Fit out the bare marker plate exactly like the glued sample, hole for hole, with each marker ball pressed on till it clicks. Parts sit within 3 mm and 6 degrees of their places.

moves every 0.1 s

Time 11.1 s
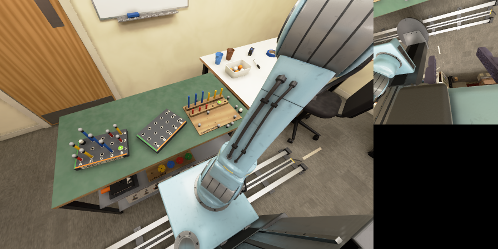C554 R598601357499600499591501542072e548516302

R500500500500500500467
R497503503
R493507508
R487513516
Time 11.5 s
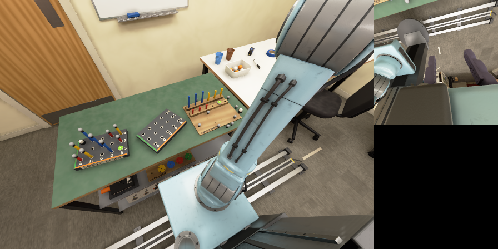C554 R596603359499600499591501542044e548517303

R480520525
R475525531
R473527533
R473528534
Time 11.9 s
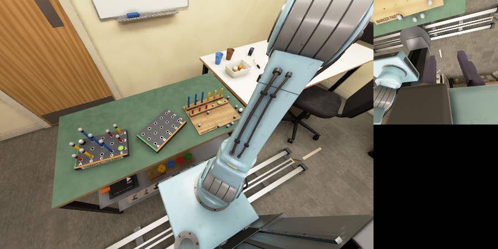C554 R585614373500600499591501542039e549519312

R472528535
R472528535501500500500
R472528534
R473528533
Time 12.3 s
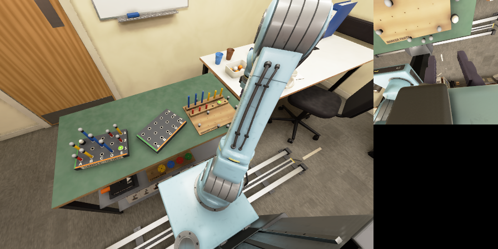C554 R573627388500600499591501542039e549525326

R472529534
R473529533
R473530533
R474531532
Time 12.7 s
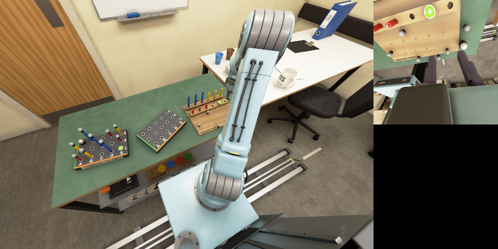C554 R561640403500600499591500542039e546534341

R475533531
R479531525
R485529518
R492522510
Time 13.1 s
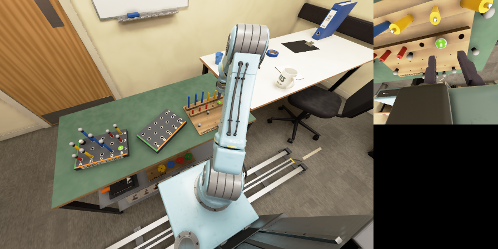C554 R553653412500600499591500543039e543544353

R497513505
R500506501
R500503500
hold
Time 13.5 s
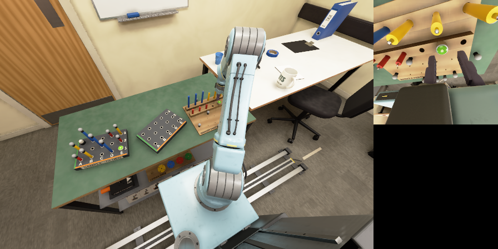C554 R553656413500600500591500542039e543547356

hold
hold
R500507498
R500515496
R500518497
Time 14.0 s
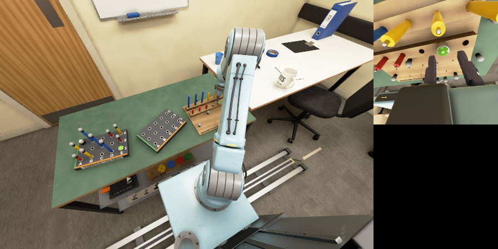C554 R553659412500600500591500542039e543548357

R500516499
R501512500
R501509500
R501505501
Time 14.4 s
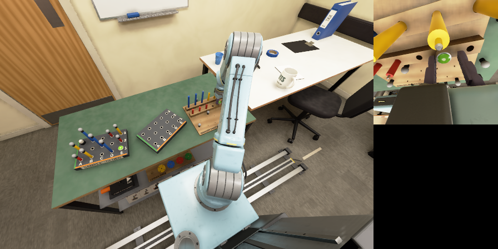C554 R553665412500600500591500542039e544551359

R500502501
hold
R500500500500500500461
R500500500
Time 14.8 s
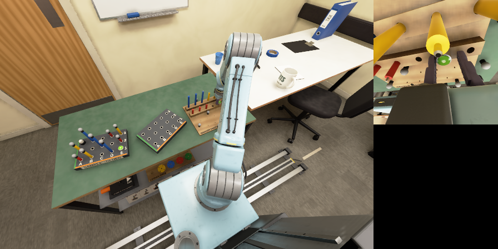C554 R553665412500600500591500542035e544552360

hold
hold
hold
hold
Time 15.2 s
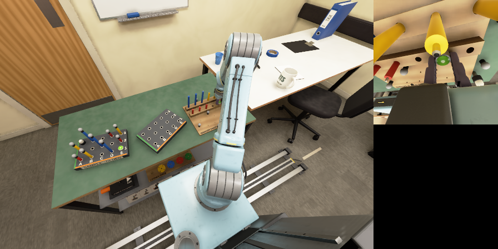C554 R553665412500600500591500542026e544552360

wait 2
R499496500
R499491500
R499483499
R498477498
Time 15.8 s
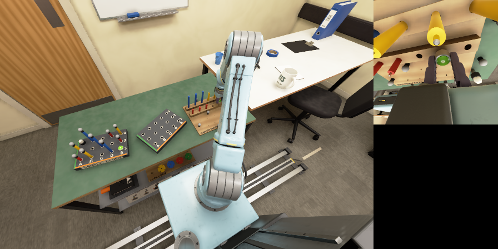C554 R553662412500600500591500542026e544549358

R490471494
R482470490
R470474484
R461482479500499500500
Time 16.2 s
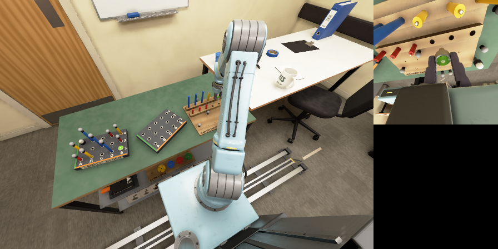C554 R545649408500600500591500542026e538540350

R457488477
R456492476
R455495476
R455497476
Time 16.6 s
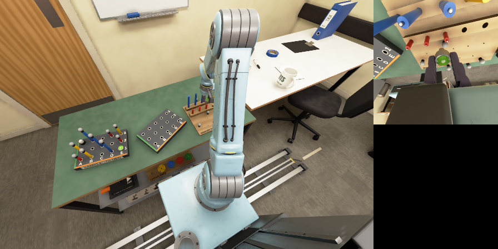C554 R526645397500600500590500543026e527533342

R455499476
R455501475
R454502475
R455504476
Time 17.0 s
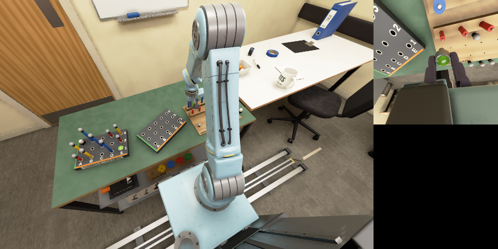C554 R506645387500600500590500543026e517530336

R456508477
R459513478
R468519483
R480523489
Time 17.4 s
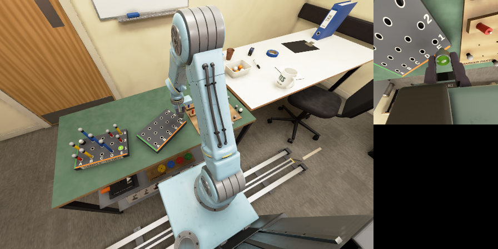C554 R489651377501600500590499543026e506532335

R491518495
R497510499
R500504500
hold
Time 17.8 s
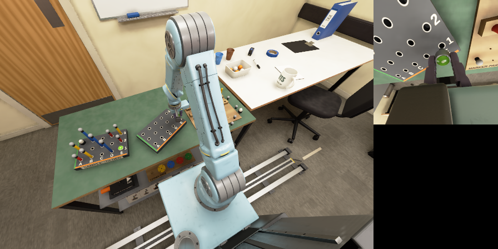C554 R486656376500600500590500543026e503534338

hold
R500500500
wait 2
R501506500
R502511500
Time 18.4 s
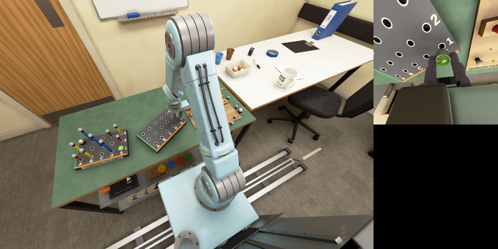C554 R486657376500600500590499543026e503535338

R502510500
R501507499
R500505500
R499504500
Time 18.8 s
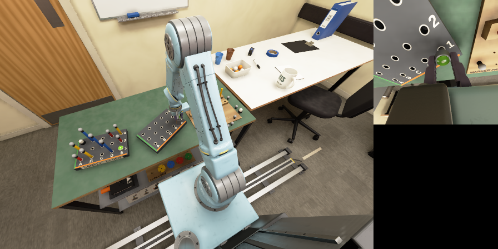C554 R487661376500600500590499543026e502537341

R500503500
hold
hold
R500499500
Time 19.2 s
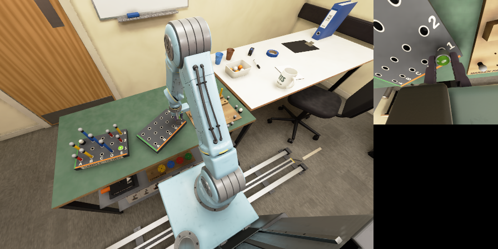C554 R487662376500600500590499543026e502538341

hold
hold
R500505500
R500510500
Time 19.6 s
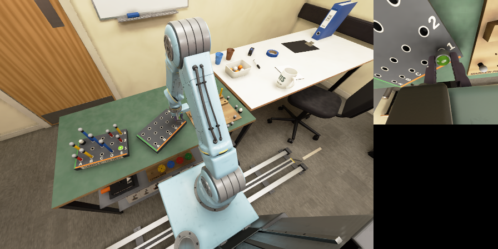C554 R487663376500600500590499543026e501538342

R500510500
R500507500
R500504500
hold
hold
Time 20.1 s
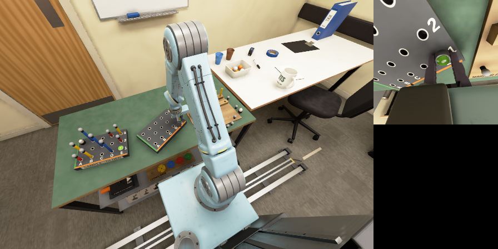C554 R487665376501600500590499543026e500540344

R500501500500500500513
hold
hold
hold
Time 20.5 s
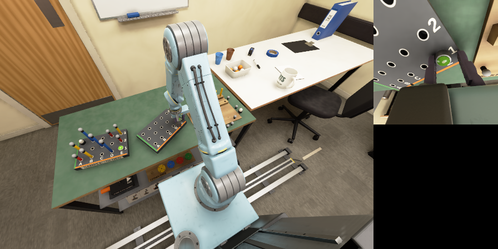C554 R487666376501600500590499543039e500540344

hold
hold
R500498500
R499496499
R498491499
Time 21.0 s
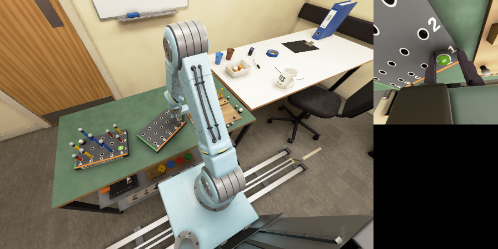C554 R486665376501600500590499543039e501540343

R501486500
R511482502
R523481505500500500497
R535485507
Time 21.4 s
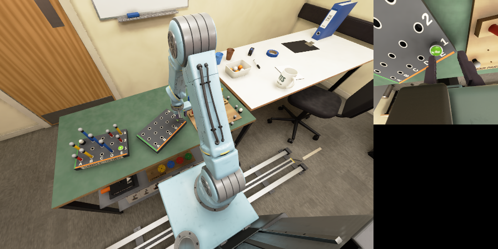C554 R491658377501600500590499543039e506535339

R545488509
R550491510
R550493510
R549495510
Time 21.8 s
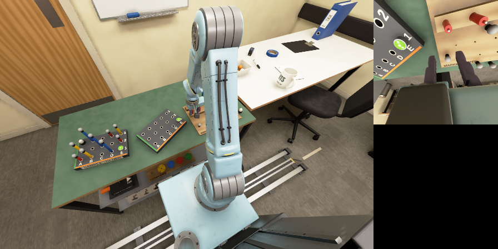C554 R512653381500600500590500543036e520532339

R550495510
R551496510
R551497510
R550497510
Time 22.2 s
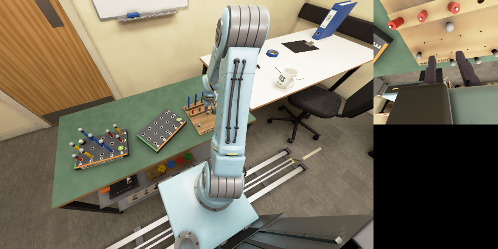C554 R534652385500600500590500543036e534532340

R550497510
R550498511
R551499510
R550500509
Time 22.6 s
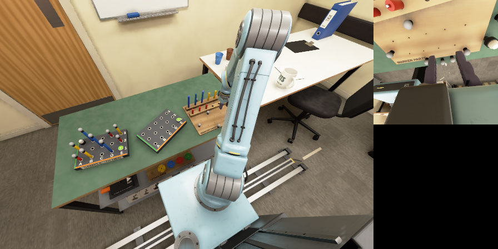C554 R556651389500600500590500543036e546534341

R550500510
R550503510
R548505510
R539510508
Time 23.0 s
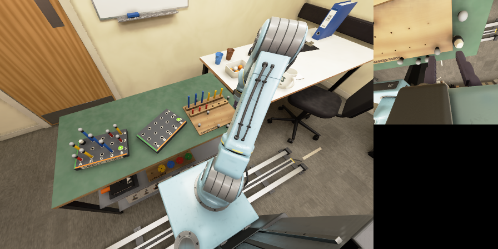C554 R578652394500600500590500543036e559539343

R528514506
R514512503
R504508501
R500504500
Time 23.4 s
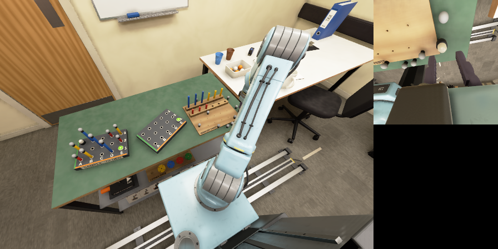C554 R585657395500600500590500543036e564544345

R499502500
hold
hold
hold
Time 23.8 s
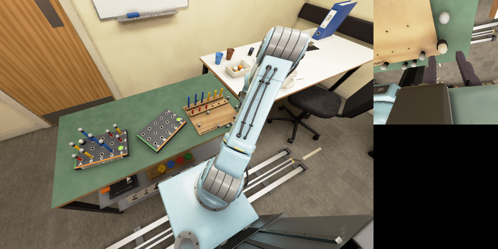C554 R585657395500600500590500543036e564544346

R500509500
R500517500
R500520500
R500518500
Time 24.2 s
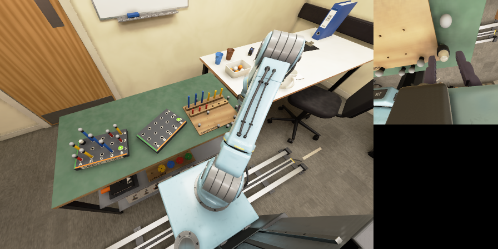C554 R585664395500600500590500543036e566547348

R500514500
R501510500
R501505500
hold
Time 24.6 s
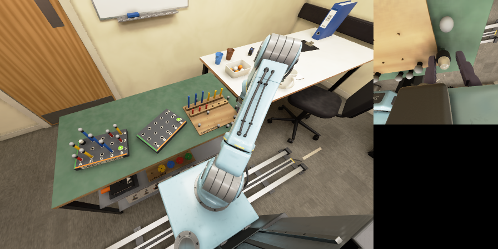C554 R585668395500600500590500543036e567550351

hold
R500500500500500500464
hold
hold
hold
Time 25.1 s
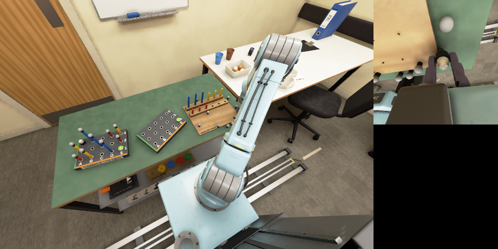C554 R585668395500600500590500543025e567550351

hold
hold
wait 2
R500496500
R498491500
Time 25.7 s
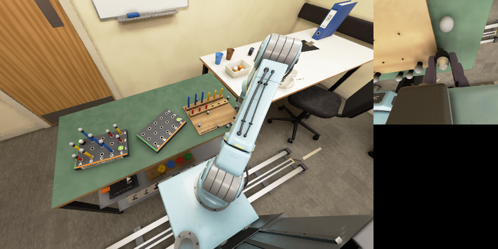C554 R585667395500600500590500543024e566550350

R489487497
R478485493
R465486490
R454488487
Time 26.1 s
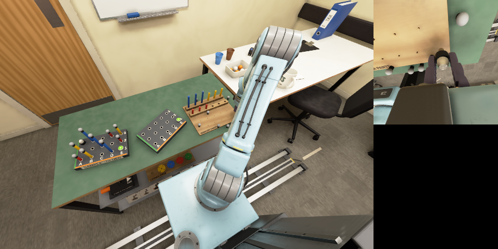C554 R576661393500600500590500543024e560543347

R448490486
R448491485
R448493485
R448494485
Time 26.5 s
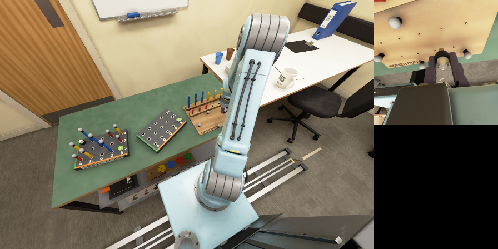C554 R554657386500600500590500543024e545536344

R447494485
R448495485
R448495485
R448496485
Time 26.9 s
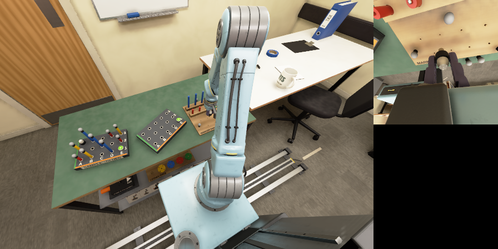C554 R531655380500600500590499543024e531532340

R447496484
R448496484
R448496485500500501500
R448496485
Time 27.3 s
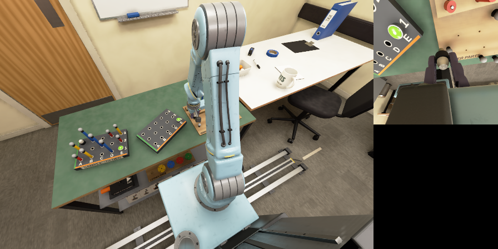C554 R507653373500600501590500543024e516529335

R448497485
R448497485
R448497484
R448497485
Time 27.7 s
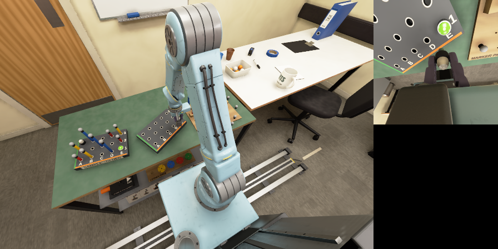C554 R485651366500600501590500543024e503529329

R448498485
R448499485
R448499484
R447499484
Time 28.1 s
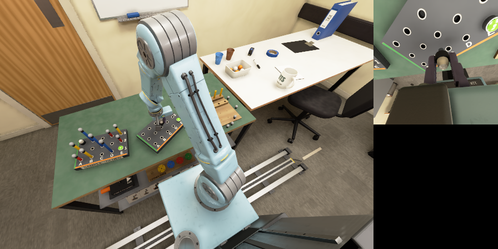C554 R461651360500600501590499543024e490531324

R449501485499500501500
R450504486
R458509488
R469511491
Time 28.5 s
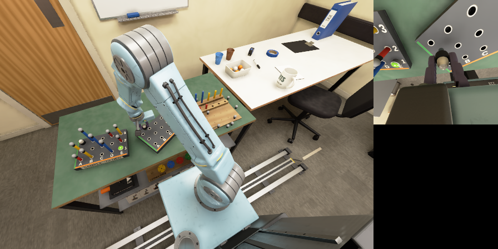C554 R440653354500600500590500543024e478537320

R484510495
R495507498
R500504500
R501502501
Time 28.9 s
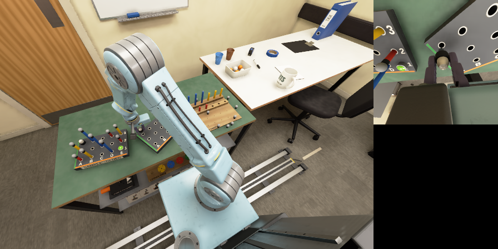C554 R436656352500600500590500543024e474539320

hold
hold
hold
R501506500
R502510500
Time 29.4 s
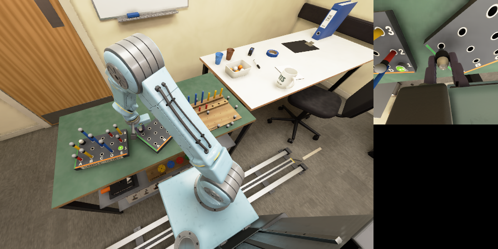C554 R436657352500600500590500543024e473540321

R502510500
R501507500
R500505500
R500504499
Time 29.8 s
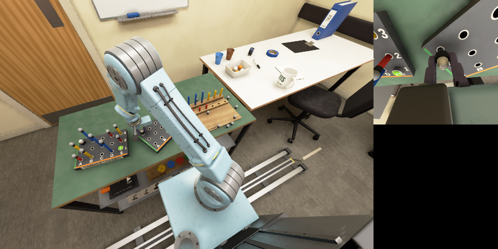C554 R437661352500600500590500543024e472542322

R500502499
hold
hold
R501506500
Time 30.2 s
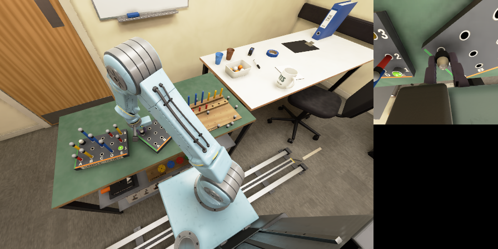C554 R437661352499600500590500543024e472542322

R501510500
R500510500
R500508500
hold
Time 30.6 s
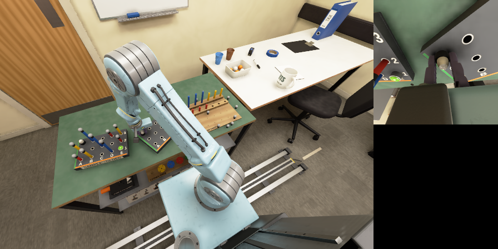C554 R437665352499600500590500543024e470544324

R501501500
hold
hold
R501500500500501499513
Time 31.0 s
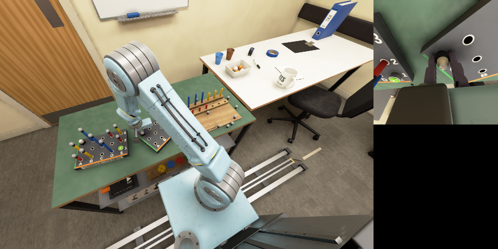C554 R437666352499600500590500543024e470545324

hold
R501500500500500500500
hold
hold
hold
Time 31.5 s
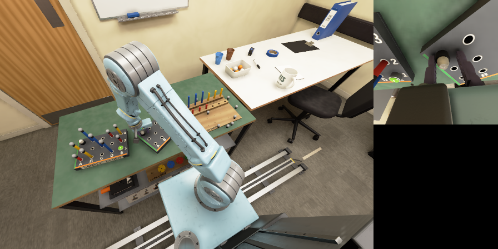C554 R437666352499600500590500543037e470545324

R500498500
R499494500
R499484499
R502475500
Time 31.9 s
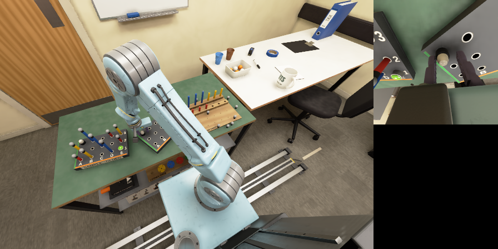C554 R436662352500600500591500543037e471543323

R513474502
R526479506500500500493
R539486509
R548491510
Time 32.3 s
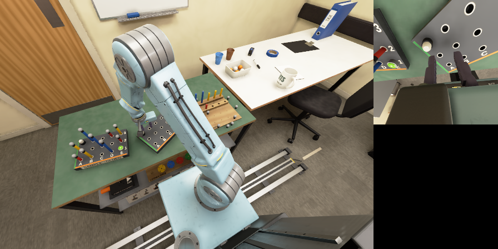C554 R447653354499600500591500542030e481535321

R553495511
R553497511500500499500
R553499511
R554500511
